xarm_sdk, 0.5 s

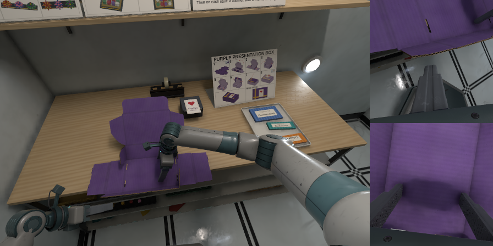R 514 82 817, -1 26 -97, 100 6 0, 105. L 355 280 830, 35 -54 -77, -16 -84 52, 0. Base. Camera 128 -5 1576, 65 -5 -76, -7 -100 0
right.set_servo_cartesian([513.9, 81.5, 817.3, 180.0, -15.1, 93.2])
right.set_gripper_position(698)
left.set_servo_cartesian([354.9, 280.3, 829.9, 146.1, -22.2, 3.5])
left.set_gripper_position(0)
base.move(0.0, 0.0, 0.0)

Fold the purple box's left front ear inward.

right.set_servo_cartesian([512.8, 81.3, 807.3, 179.8, -15.1, 93.2])
left.set_servo_cartesian([389.0, 297.6, 842.3, 147.2, -17.4, 3.2])
base.move(0.1, 0.0, 0.0)
